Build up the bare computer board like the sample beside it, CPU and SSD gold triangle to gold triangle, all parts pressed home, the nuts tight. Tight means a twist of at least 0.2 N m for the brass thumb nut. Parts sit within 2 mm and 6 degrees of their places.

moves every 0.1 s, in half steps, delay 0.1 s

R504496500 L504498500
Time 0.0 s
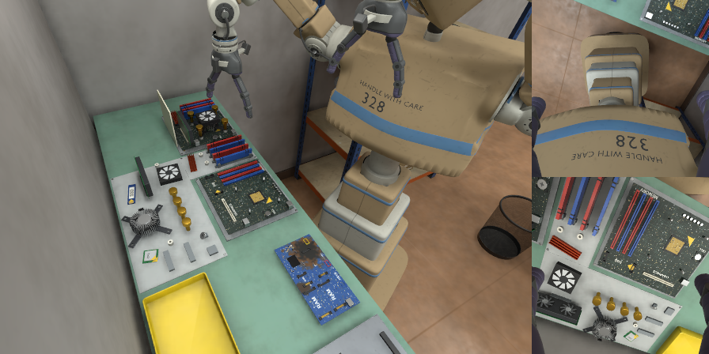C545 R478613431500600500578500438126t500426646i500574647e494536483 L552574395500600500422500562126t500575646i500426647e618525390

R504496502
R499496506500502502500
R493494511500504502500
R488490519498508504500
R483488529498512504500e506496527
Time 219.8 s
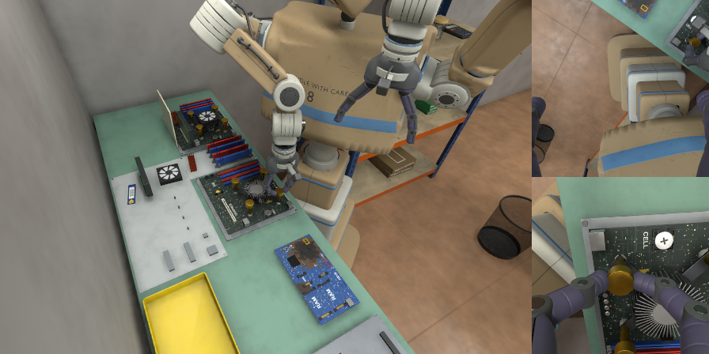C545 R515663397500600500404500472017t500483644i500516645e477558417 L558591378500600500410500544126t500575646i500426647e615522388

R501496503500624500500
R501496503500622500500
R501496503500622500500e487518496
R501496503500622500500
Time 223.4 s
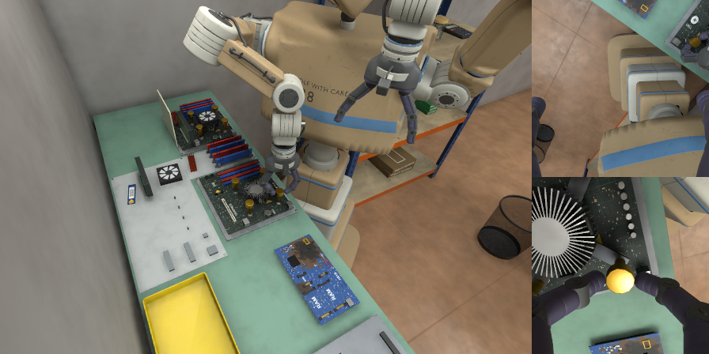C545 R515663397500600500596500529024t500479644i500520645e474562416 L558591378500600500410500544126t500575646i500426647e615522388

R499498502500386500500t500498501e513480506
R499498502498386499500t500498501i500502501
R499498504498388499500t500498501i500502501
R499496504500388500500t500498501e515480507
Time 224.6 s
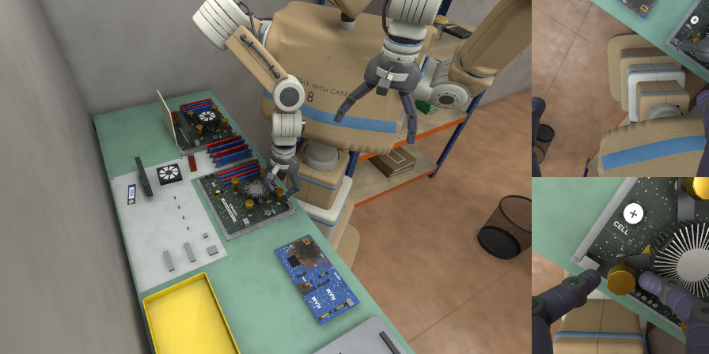C545 R515663397500600501406500535032t500475646i500524646e479555418 L558591378500600500410500544126t500575646i500426647e615522388

R501498504498388499500
R499498502500388500500e494504498
R499498502500388500500t500505500i500495500
R499498502500388500500t500504499i500494499
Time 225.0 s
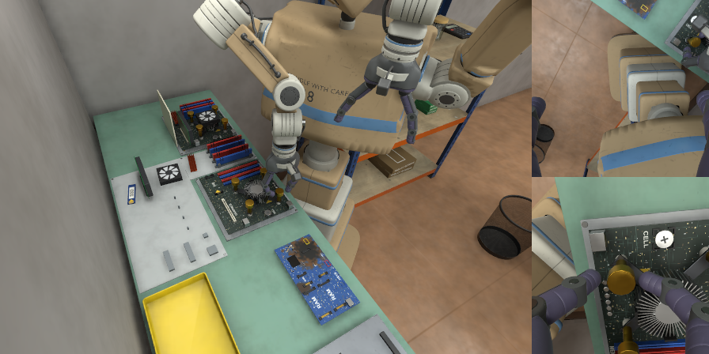C545 R515663397500600500411500454032t500475646i500524646e479555418 L559591378500600500410500544126t500575646i500426647e615522388

R499496504500394500500t500518493i500473489
R499496502500416500500t500504500i500496500
R501498503501456498500t500502500i500495499
R499498502500524500500t500519492i500471485
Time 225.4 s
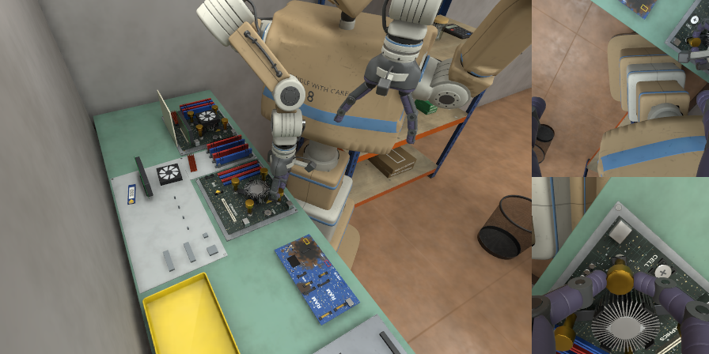C545 R515663397500600500465500406020t500481644i500517645e482553418 L558591378500600500410500544126t500575646i500426647e615522388

R499498502500588500500t500535479i500451464
R499498502500618500500t500540472i500447453
R501498503500624500500t500539473i500448454
R501498503500620500500t500539473i500447454
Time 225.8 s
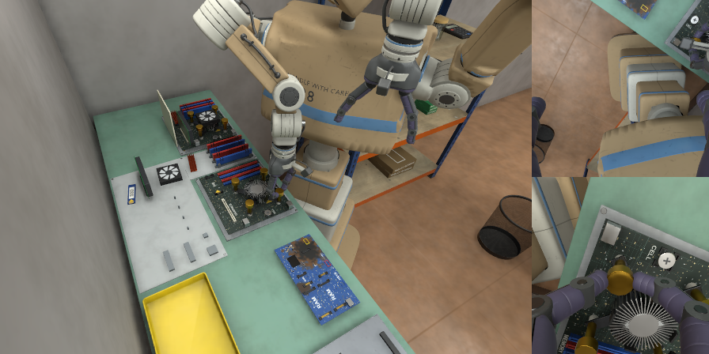C545 R515663397500600501426501432017t500483644i500516645e479556418 L558591378500600500410500544126t500575646i500426647e615522388

R501496503500620500500
R501496503500622500500
R501496503500624500500
R501496503500624500500
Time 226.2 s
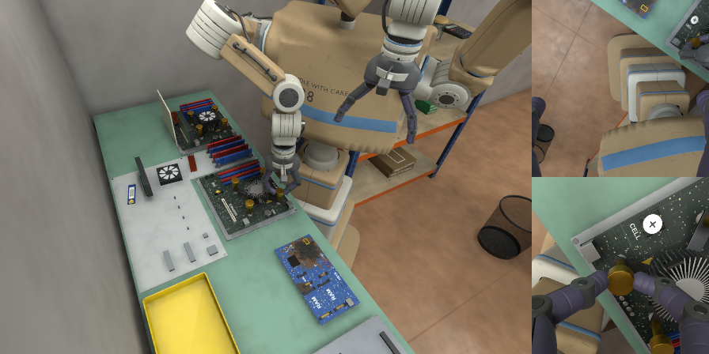C545 R515663397500600500401500514017t500483644i500516645e475560416 L558591378500600500410500544126t500575646i500426647e615522388

R501496503500620500500e493518496
R501496503500622500500
R501496503500624500500
R501496503500622500500
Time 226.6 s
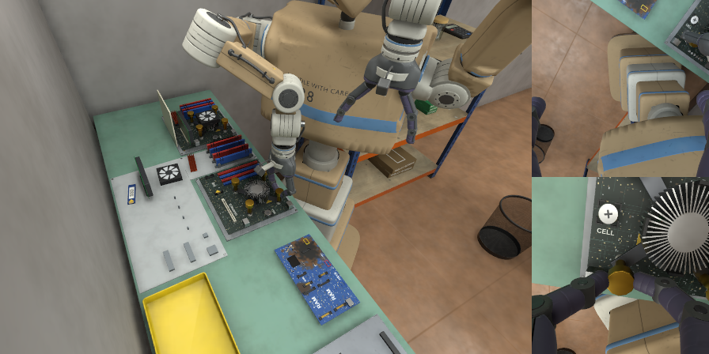C545 R515663397500600500450500587017t500483644i500516645e472565415 L558591378500600500410500544126t500575646i500426647e615522388

R501496503500624500500
R504496501500624500500
R502496501500620500500e497518497
R502496501500620500500e500500500
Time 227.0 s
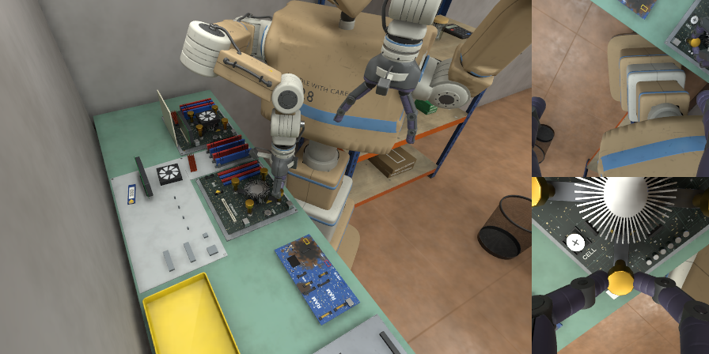C545 R515663397500600500537500593017t500483644i500516645e470570414 L558591378500600500410500544126t500575646i500426647e615522388

R502496501500622500500e502496501
R502496501500624500500e502496501
R502496501500622500500e502496501
R502496501500622500500
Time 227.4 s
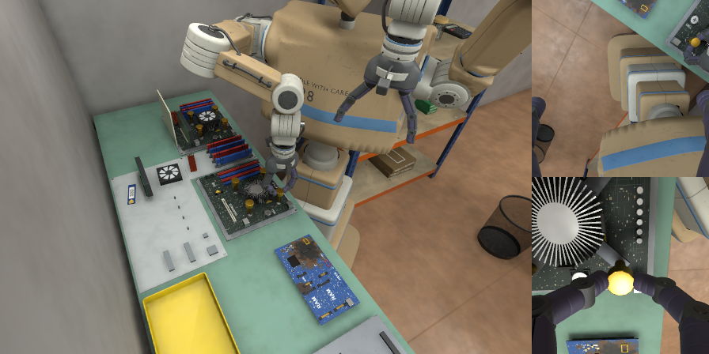C545 R515663398500600501595499530017t500483644i500516645e470570414 L558591378500600500410500544126t500575646i500426647e615522388

R502496501500620500500e502500501
R500496500500624500500e502500501
R500496500499622502500
R500496500500622500500e502498501
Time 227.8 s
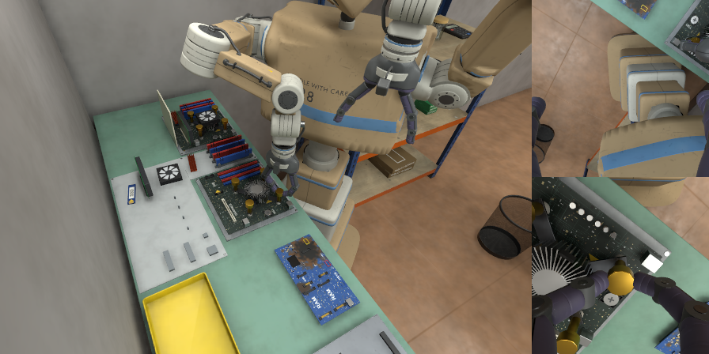C545 R515663398500600500583500445017t500483644i500516645e470570414 L558591378500600500410500544126t500575646i500426647e615522388

R500496500500614500500
R500496500500574500500
R500496500500528500500
hold
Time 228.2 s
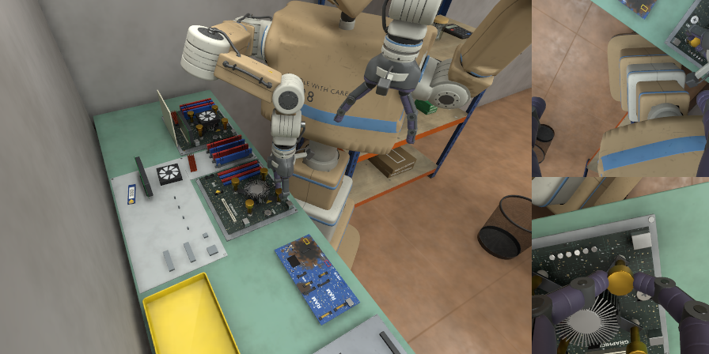C545 R515663397500600500523500403017t500483644i500516645e470572414 L558591378500600500410500544126t500575646i500426647e615522388

hold
Rt500531482i500455468
R499496502500490500500t500511496i500482493
R499496502500462500500t500499500i500501500e506488502
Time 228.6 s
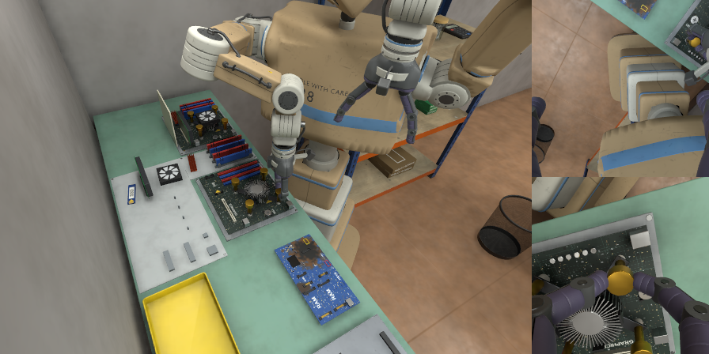C545 R515663397500600500521500402017t500483644i500516645e470572414 L558591378500600500410500544126t500575646i500426647e615522388

R499498502500432500500t500497500i500503500
R499498502500406500500t500498500i500503500
R499498502500388500500
R499498502498380499500e509476505
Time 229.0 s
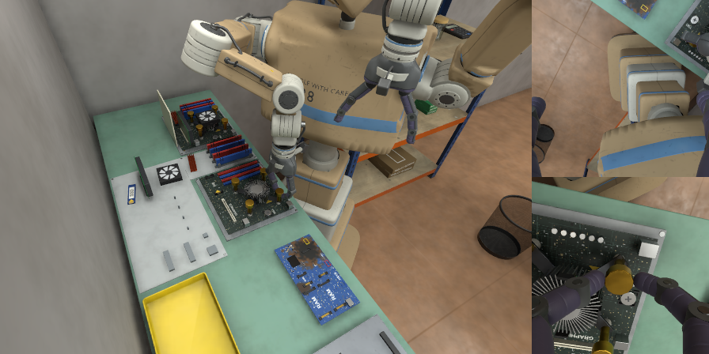C545 R515663397500600501568500427024t500479644i500519645e470569414 L558591378500600500410500544126t500575646i500426647e615522388

R501496503498376499500
R501496504500376500500t500500499
R499498504500378500500
R499498502500376500500e513476506
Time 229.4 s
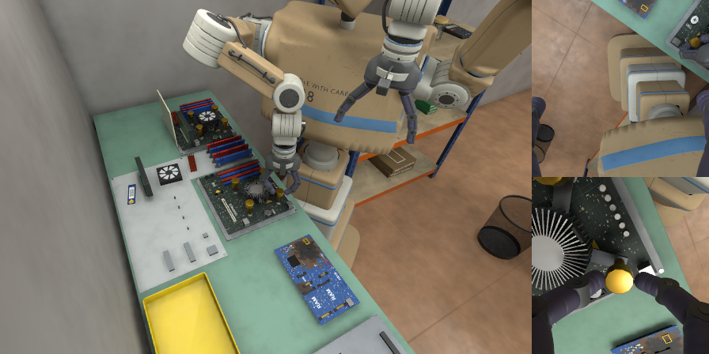C545 R515663397500600500600500508024t500479644i500520645e473564415 L558591378500600500410500544126t500575646i500426647e615522388

R499498502500378500500i500502500
R499498502500378500500t500499501i500503500
R499498502500380500500t500498502i500503501e515480505
R501496503498376499500t500497502i500503501
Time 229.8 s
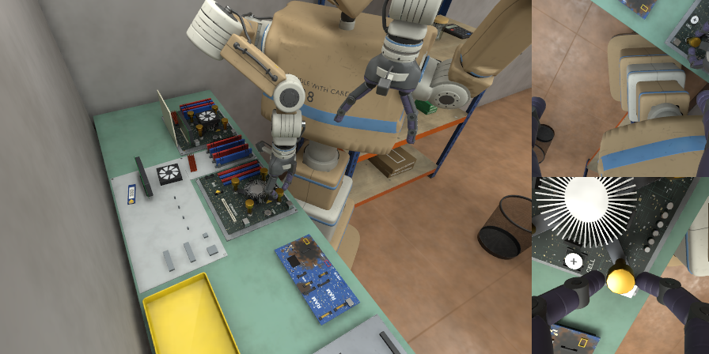C545 R515663397500600501556499583027t500478644i500522645e475560416 L559591378500600500410500544126t500575646i500426647e615522388

R499496502498378499500
R499498504500376500500
R499498504500376500500t500499500e506494502
R499498502500380500500
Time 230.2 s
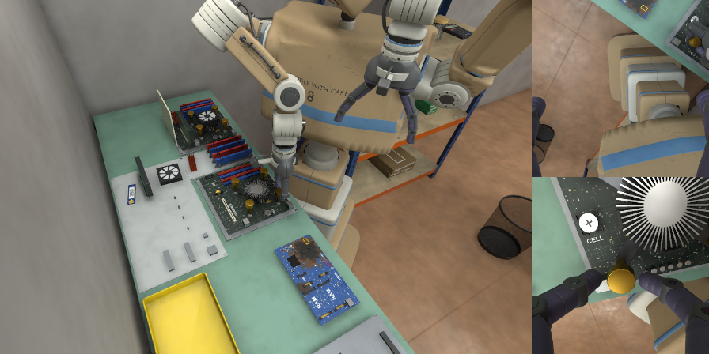C545 R515663397500600500470500596031t500476646i500524646e479556417 L558591378500600500410500544126t500575646i500426647e615522388

R499498502501378498500e496500501
R501498503501378498500
R499498502498378499500e494506498
R499496502498380499500
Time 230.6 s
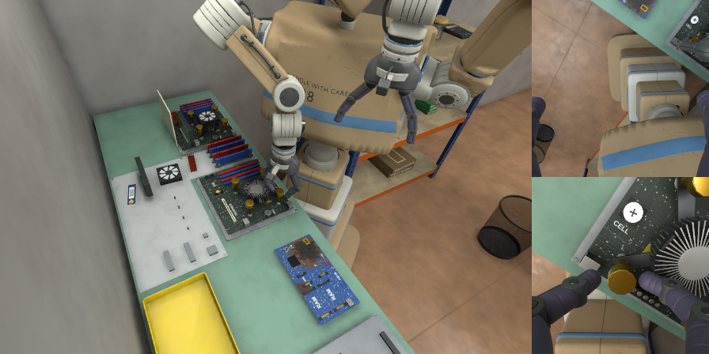C545 R515663397500600501407500537032t500475646i500524646e480555418 L558591378500600500410500544126t500575646i500426647e615522388

R499498502500378500500e494506498
R499498502500378500500
R499498502498376499500t500505500i500495500e494504498
R501496504498378499500t500504500i500494499
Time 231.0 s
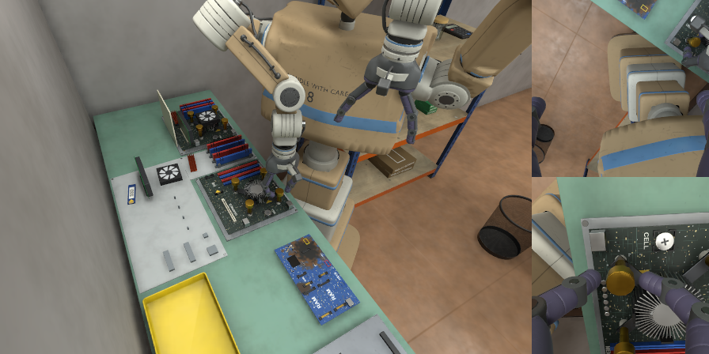C545 R515663397500600500414500450032t500475646i500524646e479555418 L558591378500600500410500544126t500575646i500426647e615522388

R501498504500386500500t500518493i500473489
R499498502500412500500t500504500i500496500
R499498502501454498500t500502500i500495499
R499496502500524500500t500520492i500470486
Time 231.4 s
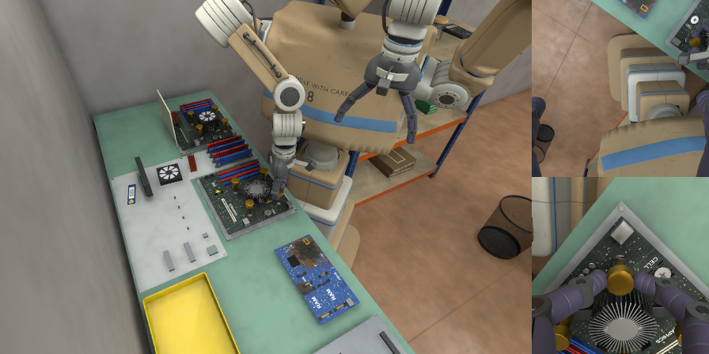C545 R515663397500600500467500406021t500481645i500518646e481554418 L558591378500600500410500544126t500575646i500426647e615522388

R499498502500582500500t500536478i500451464
R499498502500612500500t500541471i500446453
R501498503500618500500
R501498503500620500500t500541472i500446453
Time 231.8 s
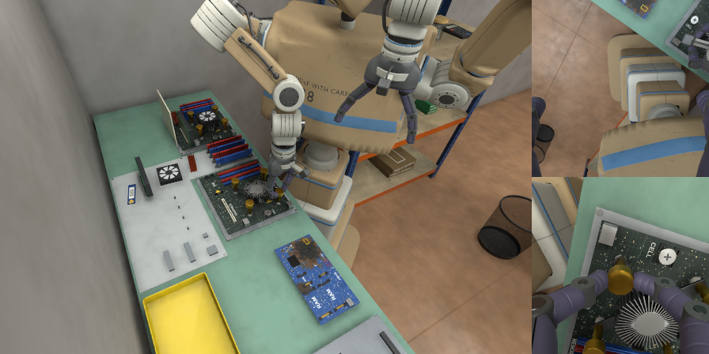C545 R515663397500600500420501439017t500483644i500516645e478556417 L558591378500600500410500544126t500575646i500426647e615522388

R499496502500618500500t500540472
R499496502500618500500e489516496
R501498503500618500500
R501498503500618500500
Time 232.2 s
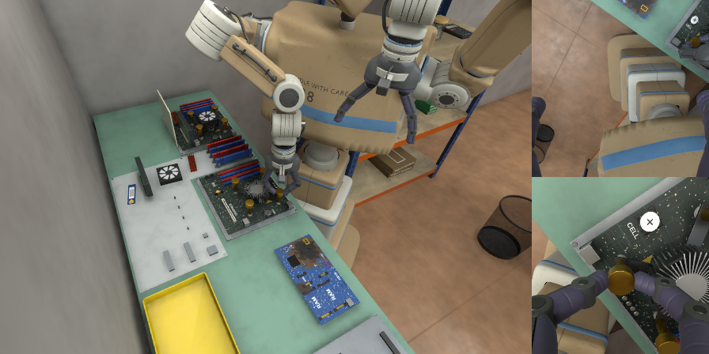C545 R515663397500600500402500521017t500484644i500517645e475561416 L558591378500600500410500544126t500575646i500426647e615522388

R501496503500618500500
R501496503500618500500
R501498503500616500500
R501498503500618500500e493518496
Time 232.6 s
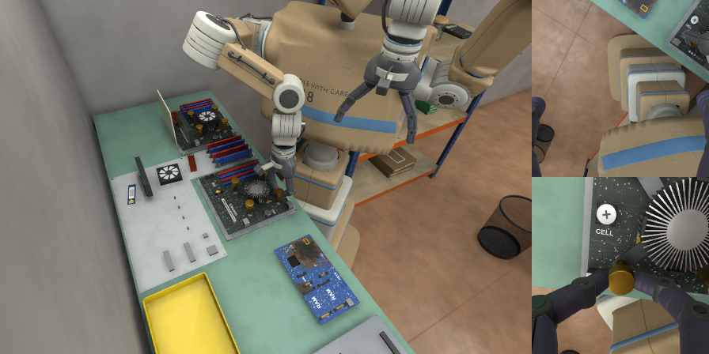C545 R515663397500600500452500588017t500484644i500517645e472565415 L558591378500600500410500544126t500575646i500426647e615522388

R501496503500620500500
R501496503500618500500
R501498503500616500500
R501496503500620500500e496510499
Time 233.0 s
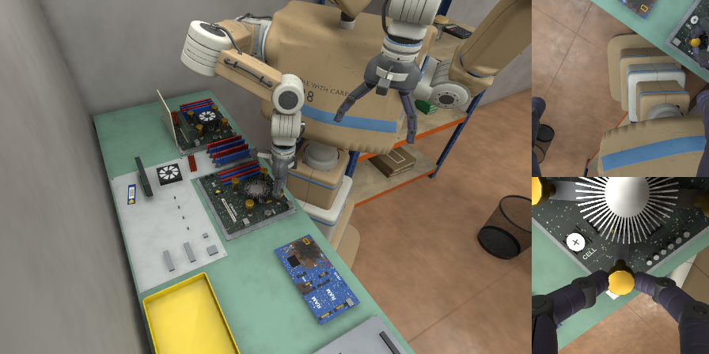C545 R515663397500600501537499593017t500484644i500517645e470569414 L558591378500600500410500544126t500575646i500426647e615522388

R502496501500618500500e502496501
R502496501500620500500
R502496501500618500500e502498501
R502496501500618500500
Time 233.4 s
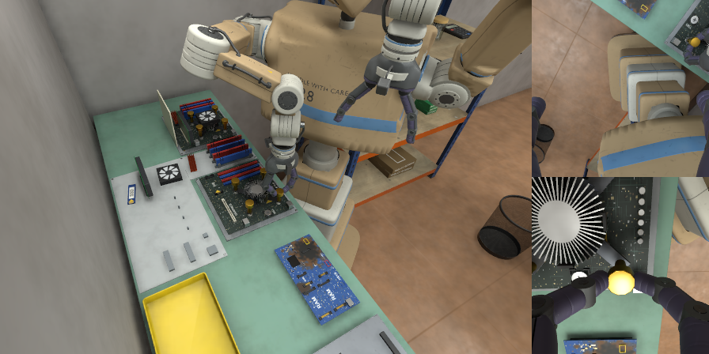C545 R515663398500600501594499533017t500484644i500517645e470571414 L558591378500600500410500544126t500575646i500426647e615522388

R502496501499618502500e504500499
R502496501499618502500e502492501
R502496501500618500500
R502496501500620500500e500500500
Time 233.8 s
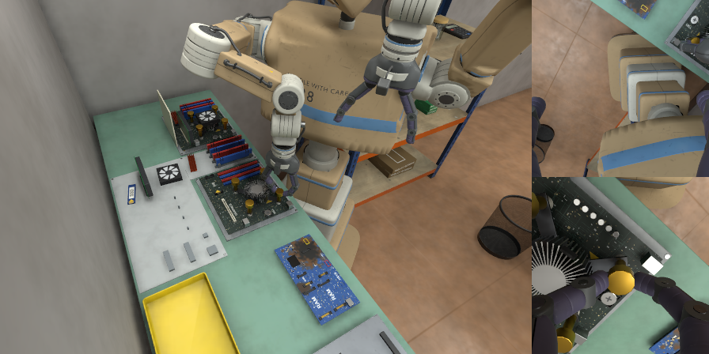C545 R515663398500600500587500450017t500483644i500516645e470570414 L558591378500600500410500544126t500575646i500426647e615522388

R500496500500612500500e504494501
R500496500500570500500
R500496500500530500500
hold
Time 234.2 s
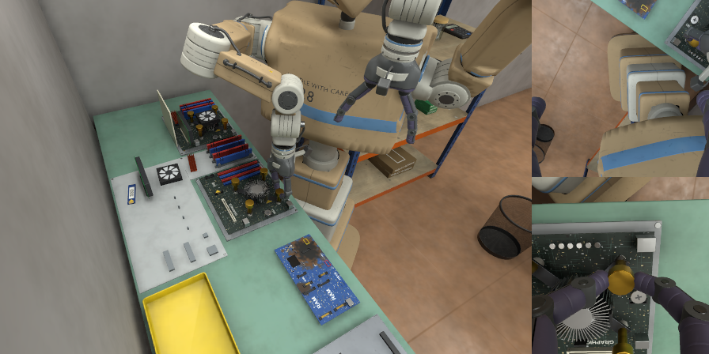C545 R515663398501600501540500409017t500483644i500517645e470570414 L558591378500600500410500544126t500575646i500426647e615522388

hold
R500496500499536502500
R500496500499566502500
R500496500500552500500
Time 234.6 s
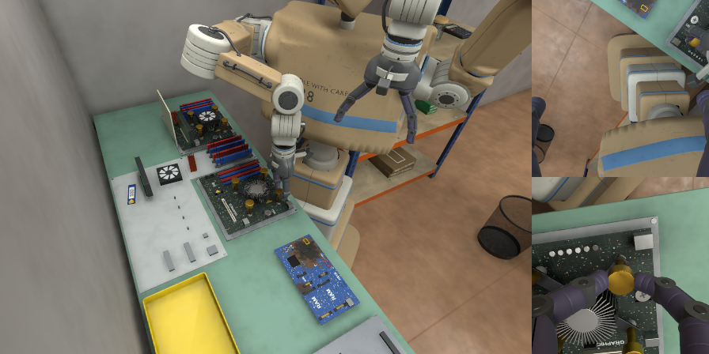C545 R515663398500600501524500403017t500483644i500516645e470571414 L558591378500600500410500544126t500575646i500426647e615522388

R500496500500524500500
hold
hold
Rt500532482i500454468
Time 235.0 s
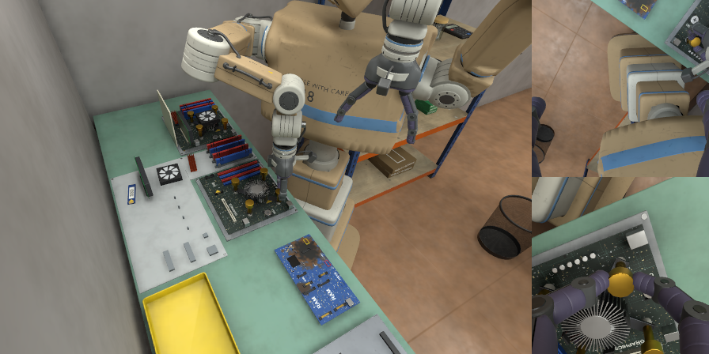C545 R516663398501600501508501400017t500483644i500516646e470572414 L559591378500600500410500544126t500575646i500426647e615522388

R496496501t500512495i500481492
Rt500499500i500501500
R496496501t500497500i500503500
Rt500497500i500503500
hold
R499494502t500496500i500505500
R499482502t500495501i500505501
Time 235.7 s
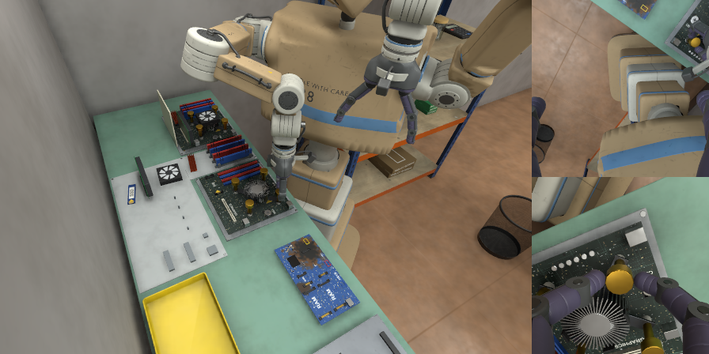C545 R515663397500600501507501400024t500479645i500520646e469572414 L558591378500600500410500544126t500575646i500426647e615522388

R499470504500494500500t500496501i500505501
R496472513500474500500
R491480522500452500500i500502500
R488486526500442500500t500499500e486480510
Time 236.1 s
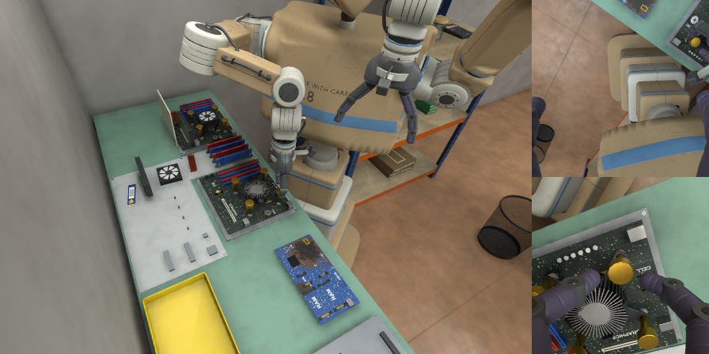C545 R515659398500600500515500401034t500474646i500525647e469569415 L558591378500600500410500544126t500575646i500426647e615522388

R485488527500436500500e486476512
R481490534500418500500
R479492542500400500500
R476496545500388500500
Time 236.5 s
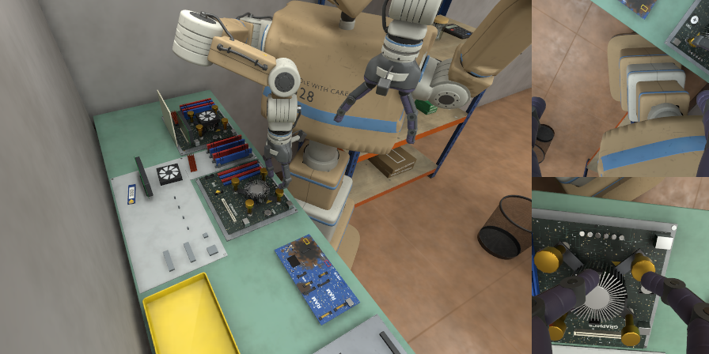C545 R512656404500600500561500421036t500474646i500526647e465564417 L558591378500600500410500544126t500575646i500426647e615522388

R476498545500388500500
R478498545500388500500e476486516
R478498545502392501500e476486516
R482502536502410501500e482492511
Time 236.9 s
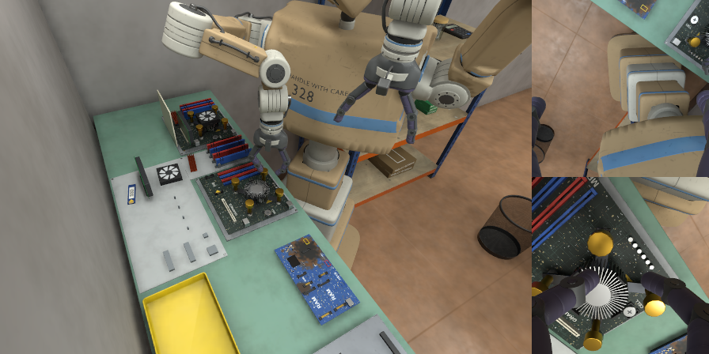C545 R507656413500600500600500490036t500474646i500526647e460562421 L558591378500600500410500544126t500575646i500426647e615522388

R488506526500436500500
R493504515500466500500
R498500506500488500500
hold
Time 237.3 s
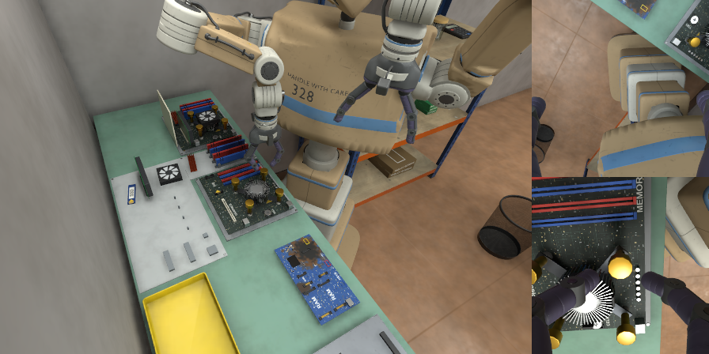C545 R504657418501600500592499539036t500473646i500526647e457561422 L558591378500600500410500544126t500575646i500426647e615522388

R501498503
R501500503
R501510503501494503500
R499520504501490503500
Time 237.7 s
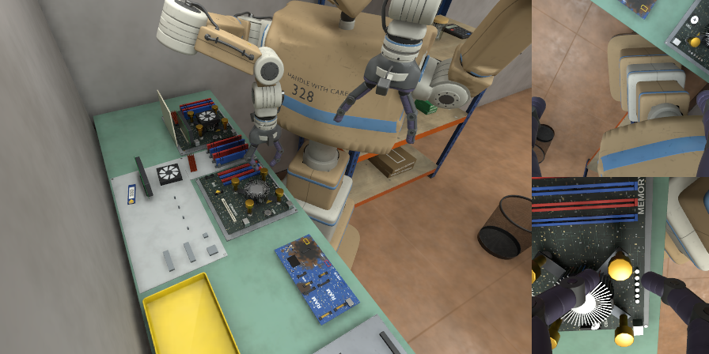C545 R504658418500600500592500540036t500473646i500526647e457561422 L558591378500600500410500544126t500575646i500426647e615522388

R499524504500492500500
R501524503t500505500i500494500
R501514503t500511500i500488500
Rt500509500i500492500
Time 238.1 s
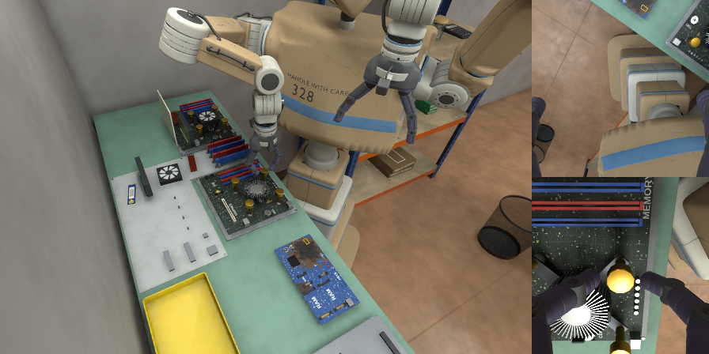C545 R504663419500600501590500545031t500476646i500523647e458565420 L558591378500600500410500544126t500575646i500426647e615522388

Rt500511496i500483494
Rt500525487i500463479
Rt500538475i500449459
R501498503500508500500t500539473i500447455
R502496501500548500500t500539472i500447453
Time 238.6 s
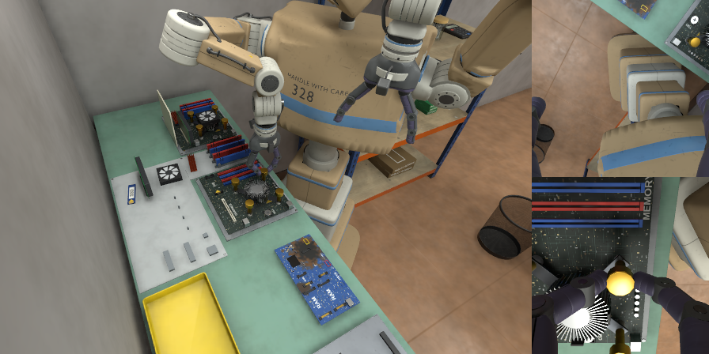C545 R504664419500600501590500544017t500483645i500517646e458566420 L558591378500600500410500544126t500575646i500426647e615522388

R502496501499584502500t500540472i500446453
R501496503499568502500
hold
R500496500498506499500
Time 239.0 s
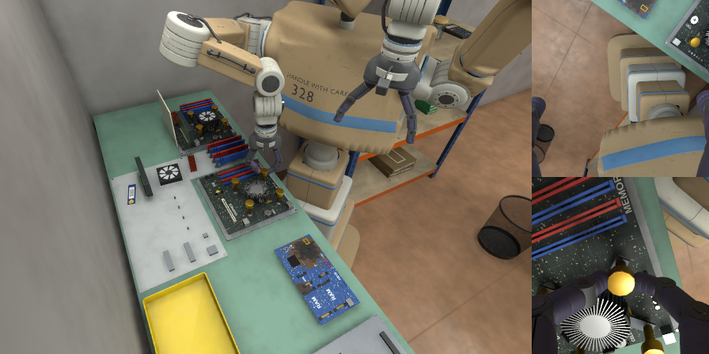C545 R503664419499600501600501505016t500484644i500517645e458567419 L558591378500600500410500544126t500575646i500426647e615522388

R501496498
Rt500532482i500454468
Rt500512496i500481493
Rt500499500i500501500
Rt500497500i500503500
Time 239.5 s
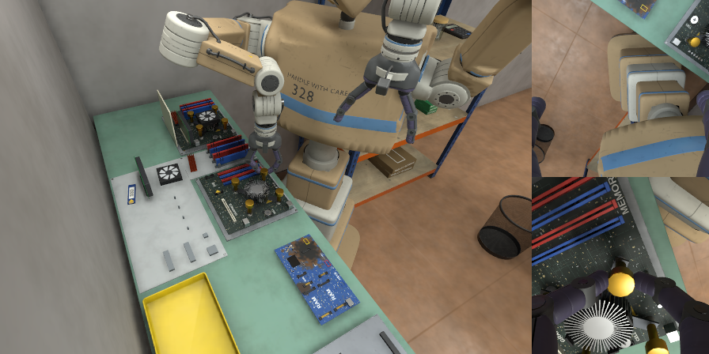C545 R504663419500600501600500503018t500483645i500517646e458567420 L558591378500600500410500544126t500575646i500426647e615522388

Rt500497500i500503500
hold
R501496503
Rt500501500
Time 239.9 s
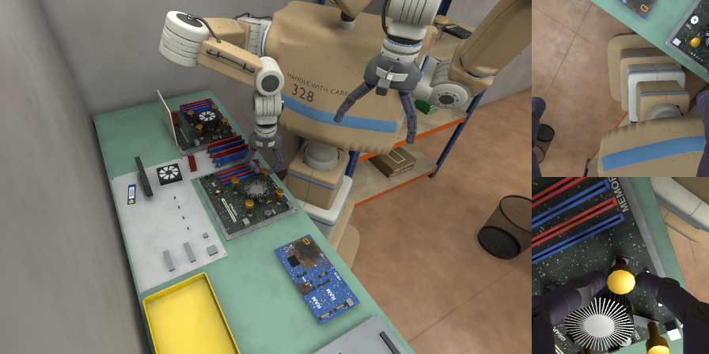C545 R503663418500600500600500502024t500480645i500521646e458567420 L558591378500600500410500544126t500575646i500426647e615522388

R501496503t500497500i500504500
R501484503t500495501i500505500
R499470497500496500500t500495501
R490464472500470500500
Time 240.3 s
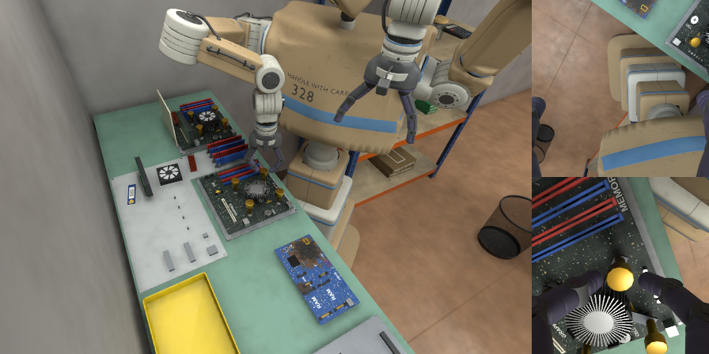C545 R504661418500600500600500503031t500476645i500524646e458566420 L558591378500600500410500544126t500575646i500426647e615522388

R483468440500440500500t500498500e488474517
R474478415500416500500
R470490401500402500500t500499500
R470496401500400500500
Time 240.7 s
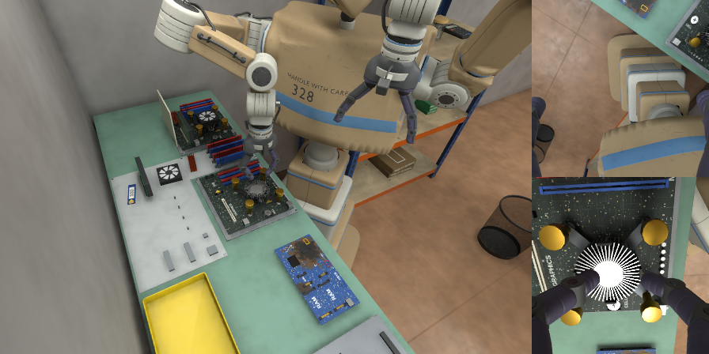C545 R499656404500600501588500548035t500474646i500526646e456561423 L558591378500600500410500544126t500575646i500426647e615522388

R472500408500406500500
R480506435497432501500
R490510464497460501500e518500491
R496508486497482501500
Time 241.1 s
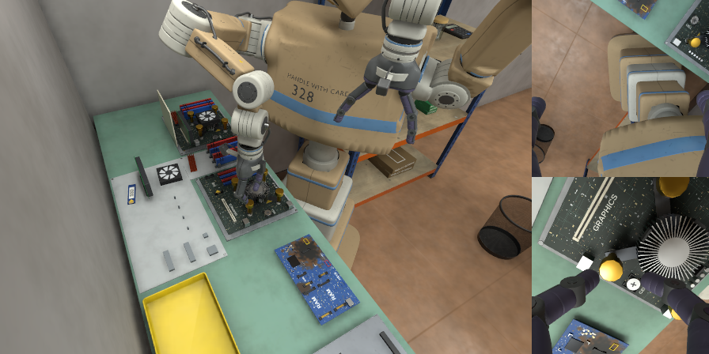C545 R494657387500600501548499588035t500474646i500526646e460561421 L558591378500600500410500544126t500575646i500426647e615522388

hold
R499498502
hold
R499500502
R501508503498498499500
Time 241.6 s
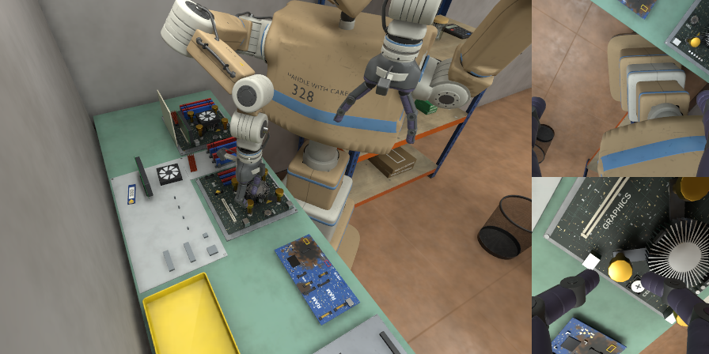C545 R494658386499600500543500590035t500474646i500526646e461561420 L558591378500600500410500544126t500575646i500426647e615522388

R501518503
R499524502
R499524502t500505500i500495500
Rt500511500i500489500
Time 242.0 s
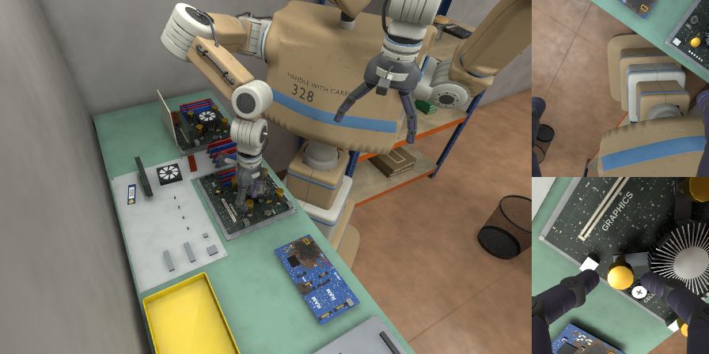C545 R494662386500600500542500591035t500474646i500525646e461563419 L558591378500600500410500544126t500575646i500426647e615522388

R501502503t500506500i500495500
Rt500511496i500483494
Rt500526487i500462479
Rt500539474i500448458
R499496502499508497500t500541471i500446453
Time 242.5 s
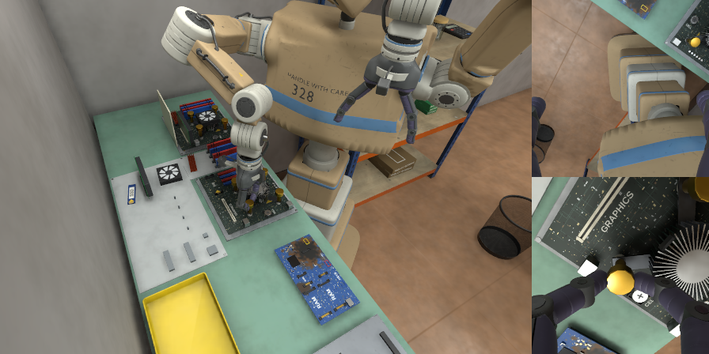C545 R494663386500600500543500590018t500483645i500517645e461565419 L558591378500600500410500544126t500575646i500426647e615522388

R499496502499548497500
R499496502500584500500t500540472
R501496503500568500500
R501496503500530500500
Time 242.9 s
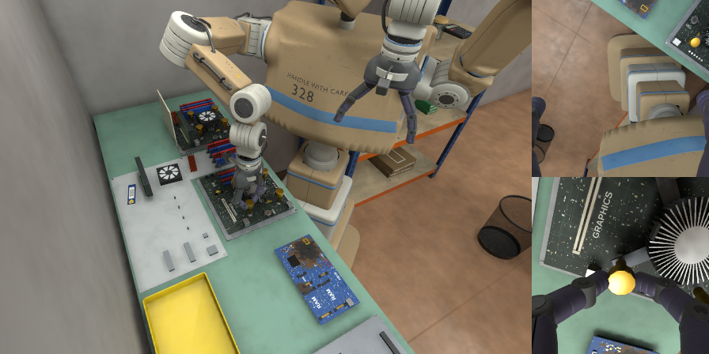C545 R494664386500600500573500569017t500484644i500517645e459567419 L558591378500600500410500544126t500575646i500426647e615522388

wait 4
R501494503
hold
hold
R501494503500542500500
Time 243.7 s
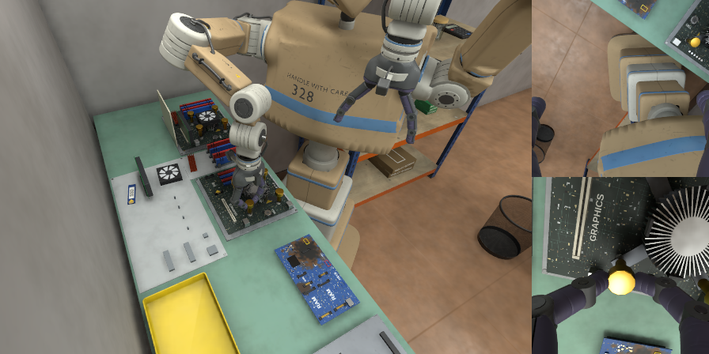C545 R494664386500600500576500565017t500484644i500517645e459568419 L558591378500600500410500544126t500575646i500426647e616522388

R501494503500574500500e498506499
R501494503500558500500
hold
hold
